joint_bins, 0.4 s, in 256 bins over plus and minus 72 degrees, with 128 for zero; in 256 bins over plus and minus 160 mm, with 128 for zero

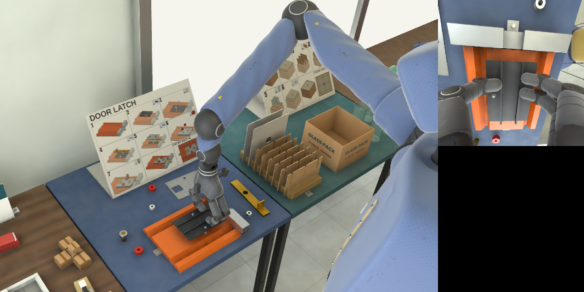R joints 102 31 -124 116 -60 1 10, 628 -130 49, -7 3 -100, -94 32 7, 33, tips 0 -28 159, 15 27 160, -15 27 160. Torso joints 785. Base. Camera 73 862 1283, 37 -68 -64, -85 -52 7

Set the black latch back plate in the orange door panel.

127 128 128 127 129 127 127 30 128 128 127 128 128 128 128 128 128 128 128 128 128
